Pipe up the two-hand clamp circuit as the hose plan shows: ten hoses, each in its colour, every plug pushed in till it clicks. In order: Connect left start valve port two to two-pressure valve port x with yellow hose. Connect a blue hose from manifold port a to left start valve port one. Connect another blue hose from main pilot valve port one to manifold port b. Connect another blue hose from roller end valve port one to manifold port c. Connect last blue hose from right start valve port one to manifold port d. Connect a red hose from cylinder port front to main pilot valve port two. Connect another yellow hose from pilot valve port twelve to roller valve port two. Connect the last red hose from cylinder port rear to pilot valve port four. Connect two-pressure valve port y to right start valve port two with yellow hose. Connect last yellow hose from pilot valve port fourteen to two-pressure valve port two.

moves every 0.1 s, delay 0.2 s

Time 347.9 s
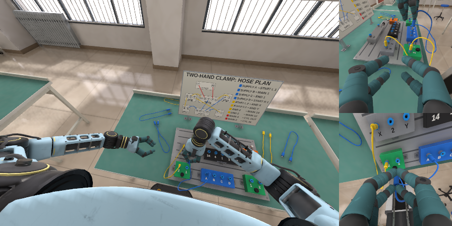C554 R529647290485597480584502445000t519497632i519508634m481507632r481493632e589609248 L477656305591542497497500400022t519519632i519480631m481481631r481519631e388578270

R507508492500534498500e440521446
R505513492500532498500e445511454
R504517493500526498500e455504463
R503519494500520499500e466500472
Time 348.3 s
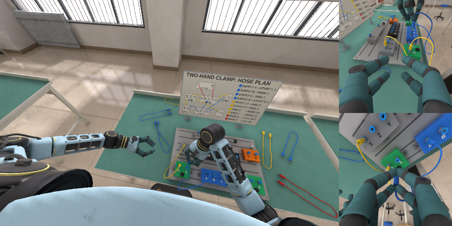C554 R531651288479597487554500416000t519497632i519508634m481507632r481492632e569618228 L477656305591542497497500400022t519519632i519480631m481481631r481519631e388578270

R502519495500515499500m500488495e474498479
R501517496500512499500m500489495e480498483
R501511497e487498490
Rm500488495
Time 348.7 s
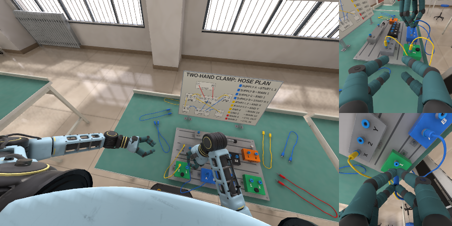C554 R532657287477597490538500407000t519497632i519508634m481507632r481492632e558618219 L477656305591542497497500400022t519519632i519480631m481481631r481519631e388578271

R501501499501501500500t500510495i500482492m500487494r500514493
Rt500508496i500484493m500489495r500512494
hold
hold
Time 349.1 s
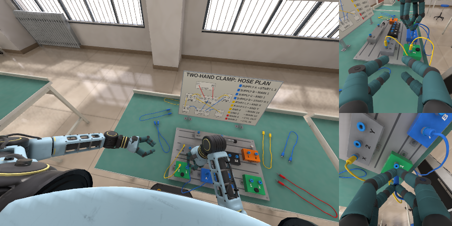C554 R532658287477597491535500406000t519497632i519508634m481507632r481492632e557618217 L477656305591542497497500400022t519519632i519480631m481481631r481519631e388578271

hold
hold
hold
hold
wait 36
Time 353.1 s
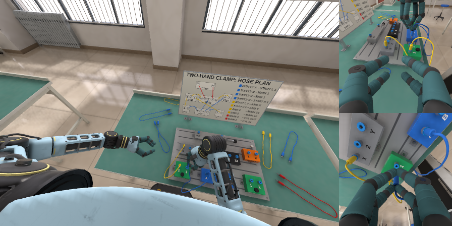C554 R532658287477597491535500406000t519497632i519508634m481507632r481492632e557618217 L477656305591542497497500400022t519519632i519480631m481481631r481519631e388578271

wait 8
R501505499
R501511499499500502500e493499499
R502517500e487499499
R501518500499500503500e483498499
R501516500e485498499
R501512499e489498499
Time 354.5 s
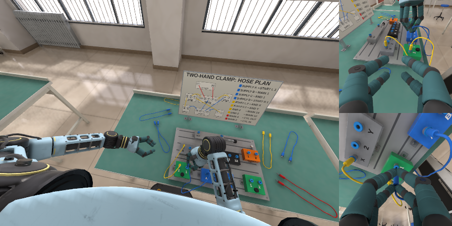C554 R532662287475596490535500406000t519497632i519508634m481507632r481492632e553617217 L477656305591542497497500400022t519519632i519480631m481481631r481519631e388578271

R501509499e494499499
R502507498
Rt500509496i500483492m500488495r500513494
Rt500510495i500482491m500487494r500515493
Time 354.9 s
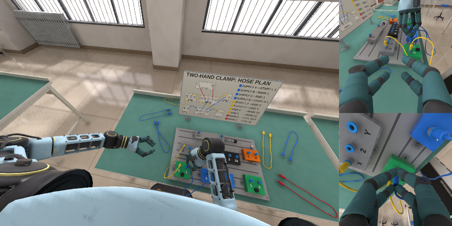C554 R532667287474596490535499406000t519497632i519508634m481507632r481492632e551617216 L477656305591542497497500400022t519519632i519480631m481481631r481519631e388578270

R500501499t500511495i500481491m500486494r500516493
Rt500512495i500479490m500484493r500517492
Rt500512494i500478489m500483492r500518491
Rt500513493i500477488m500482491r500520490
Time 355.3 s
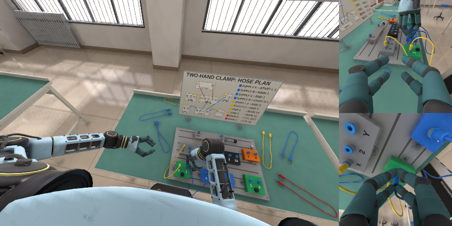C554 R532667287474596490535500406000t519497632i519508634m481507632r481492632e551617216 L477656305591542497497500400022t519519632i519480631m481481631r481519631e388578271

Rt500514492i500476487m500481490r500521489
Rt500514492i500474486m500480489r500522488
Rt500515492i500473485m500478488r500523487
Rt500516491i500472484m500477487r500524486
Ri500471483m500476487r500525486
Rt500517490i500470482m500475485r500527484
Rt500518490i500469481m500474485
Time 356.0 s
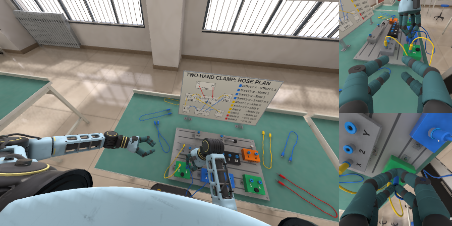C554 R532667287474596490535500406000t519498632i519508634m481506632r481492632e551617216 L477656305591542497497500400022t519519632i519480631m481481631r481519631e388578271

Rt500519489i500468480m500473483r500528483
Rt500517490i500469481m500475484r500527484
Rt500518489i500468480m500474483r500527483
Rt500519489i500467480m500472483r500528483
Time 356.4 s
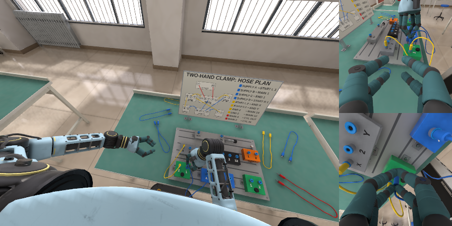C554 R532668287474596490535500406000t519498631i519508634m481506632r481493632e551617216 L477656305591542497497500400022t519519632i519480631m481481631r481519631e388578271

Rt500519488i500466478m500471481r500529481
Rt500520488i500465477m500470481r500530481
Rt500521487i500464476m500469480r500531480
R502501497i500463475m500468479r500532479
R502502496t500522486i500462473m500468477r500533477
R502504497t500523485i500461472m500467476r500534476
R502506498i500460471m500466475r500535475
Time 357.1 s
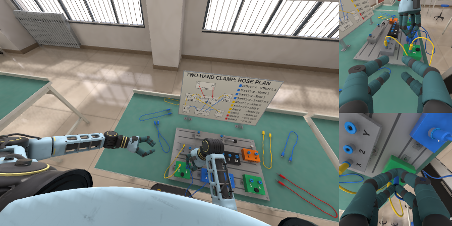C554 R533668287474596490535500406000t519499631i519508634m481506632r481493632e551617216 L477656305591542497497500400022t519519632i519480631m481481631r481519631e388578271

R502507498t500524484i500460470m500465474r500536474
R501508499
R501508499t500521487i500463475m500469479r500532479
R501509499t500522486i500462473m500468477r500533477
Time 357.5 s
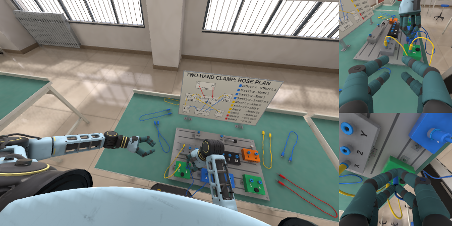C554 R533669287474596490535500406000t519499631i519508634m481506632r481493632e551617216 L477656305591542497497500400022t519519632i519480631m481481631r481519631e388578271

R501510499i500461472m500467476r500534476
R501511499t500523485i500460471m500466475r500535475
Rt500524484i500460470m500465474r500536474
Ri500459468m500464473r500536473
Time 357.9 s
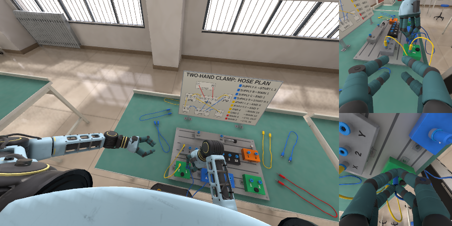C554 R533671287473596490535500406000t519499631i519508634m481506631r481494632e551617216 L477656305591542497497500400022t519519632i519480631m481481631r481519631e388578271

Rt500525483i500458467m500463472r500537472
R501508500t500526482i500457466m500462471r500538471
Ri500456465m500462470r500539470
Rt500527481i500456464m500461469r500539469
Rt500527480i500455462m500460467r500540467
Rt500528479i500454461m500459466r500541466
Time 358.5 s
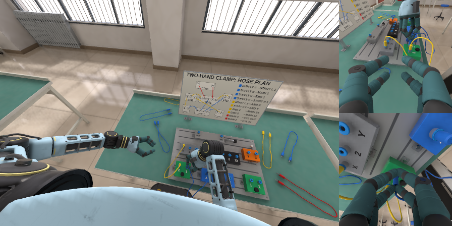C554 R533671287473596490535500406000t519499630i519508634m481506631r481494631e551617217 L477656305591542497497500400022t519519632i519480631m481481631r481519631e388578271

Ri500454460m500459465r500541465
Rt500529479i500453458m500458464r500542464
Rt500529478i500452457m500458463r500542463
Rt500530477i500452456m500457462r500543462
Ri500451454m500456460r500543460
Rt500531476i500451453m500456459r500544459
Rt500531475i500450451m500455458r500544458
Rt500532474i500450450m500455456r500545457
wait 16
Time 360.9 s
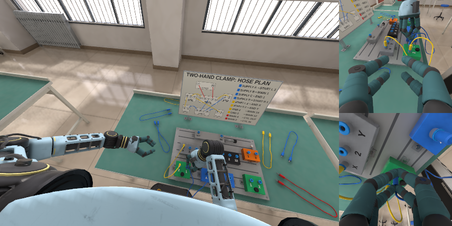C554 R533671287473596490535500406000t519500630i519508634m481506631r481495631e551617217 L477656305591542497497500400022t519519632i519480631m481481631r481519631e388578271

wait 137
R501505499
R501503499
R501500499
R501498499t500531475i500451452m500455457r500544458
R501497499t500522484i500459466m500463471r500536472
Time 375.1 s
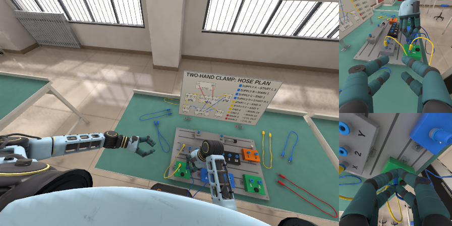C554 R533670286473596489535500406000t519500630i519508634m481506631r481495631e551617216 L477656305591542497497500400022t519519632i519480631m481481631r481519631e388578271

Rt500502496i500483488m500486491r500512492
Rt500487501i500504497m500506499r500493500
Rt500487501i500508498m500510500r500489500
Rm500510500r500489501
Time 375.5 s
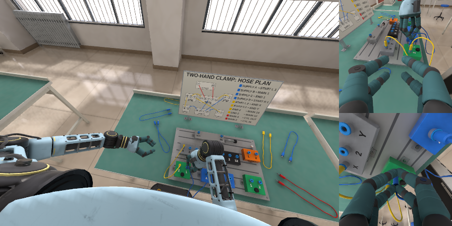C554 R533670286474596490535500406000t519493630i519508631m481509631r481492631e551617215 L477656305591542497497500400022t519519632i519480631m481481631r481519631e388578270

Rm500508500r500493500
Rm500502500r500498500
R502499500
R504491500m500498500r500501500
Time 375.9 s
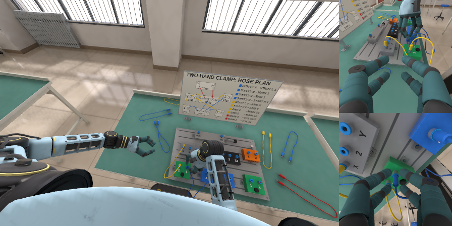C554 R533670286474596490535500406014t519485631i519515631m481517631r481484631e551617215 L477656305591542497497500400022t519519632i519480631m481481631r481519631e388578271

R506482501t500493500i500506500m500505500r500495500
R509471502t500482500i500518500m500517500r500483500
R510464502t500482500i500518500m500518500r500482500
R508464502e502501509
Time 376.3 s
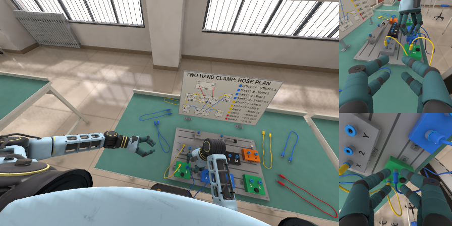C554 R535662287474596490535500406034t519474632i519524631m481524631r481476631e551617216 L477656305591542497497500400022t519519632i519480631m481481631r481519631e388578271

R506468501e508502510
R504472501e530505511
R503480499e532504508
R502490498500500501500e522502505
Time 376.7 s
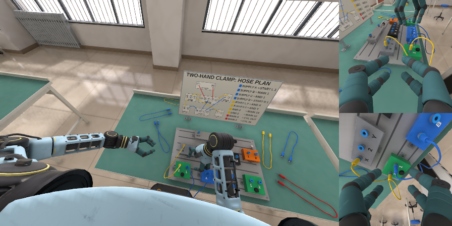C554 R537651288474596491535500406051t519466631i519534631m481534631r481466631e554618219 L477656305591542497497500400022t519519632i519480631m481481631r481519631e388578271

hold
R501499499
hold
hold
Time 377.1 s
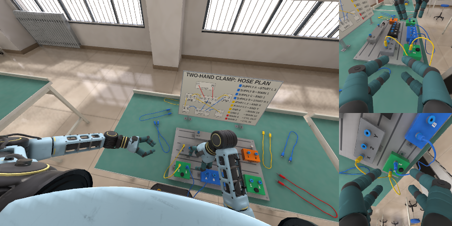C554 R537649288474596491535500406052t519466631i519534631m481534631r481466631e559618220 L477656305591542497497500400022t519519632i519480631m481481631r481519631e388578270

R501500499500499500500
R502499502502496500500
R504496508506488501500
R507492517513476502500e524501513
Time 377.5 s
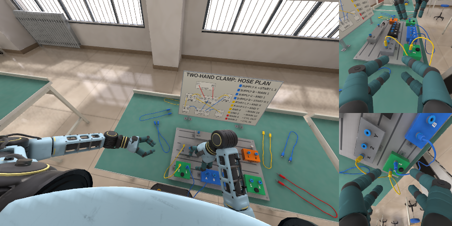C554 R537649289474596491538502407052t519466631i519534631m481534631r481466631e560618221 L477656305591542497497500400022t519519632i519480631m481481631r481519631e388578271

R511487525519463502500e539499520
R516480532524450501500e552495527
R520474535527440500500e561488532
R524469536529433498500e568479535
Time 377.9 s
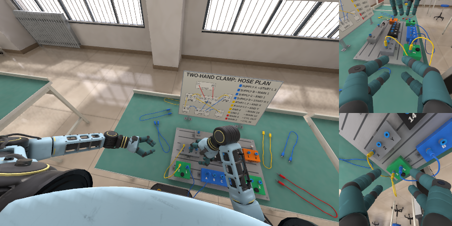C554 R540645297474597499570518431052t519466631i519534631m481534631r481466631e572618228 L477656305591542497497500400022t519519632i519480631m481481631r481519631e388578271

R528464533529430497500e571468534
R532460528527431495500e570459530
R534458523525434494500e566452524
R535458517522440494500e558448517
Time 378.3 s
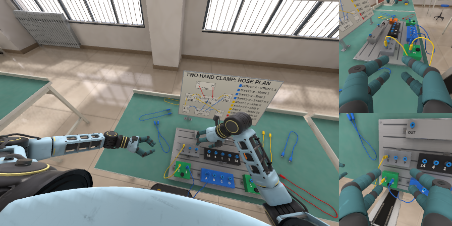C554 R549633310473596511596525515052t519466631i519534631m481534631r481466631e596608240 L477656305591542497497500400022t519519632i519480631m481481631r481519631e388578270

R533460512519449494500e549449510
R529464508515459495500e539454504
R523471505511469497500e528463500
R516479502508479498500e517474499
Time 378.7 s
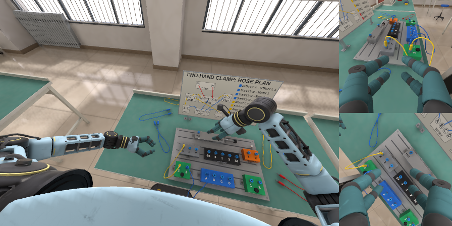C554 R561617316472595516561505579052t519466631i519534631m481534631r481466631e614590245 L477656305591542497497500400022t519519632i519480631m481481631r481519631e387578270

R509489500504489499500e509486499
hold
R501499499
hold
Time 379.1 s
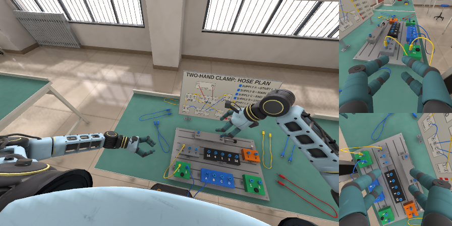C554 R564613316471594517550500587052t519466631i519534631m481534631r481466631e619583245 L477656305591542497497500400022t519519632i519480631m481481631r481519631e388578270

R500499499
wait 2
B500501498
B503505489
B507512474
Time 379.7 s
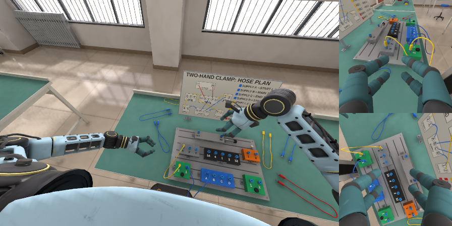C554 R564613317470594517550500587052t519466631i519534631m481534631r481466631e619583245 L477656305591542497497500400022t519519632i519480631m481481631r481519631e387578270

B512519458
B516524445
B518527437
B519529434
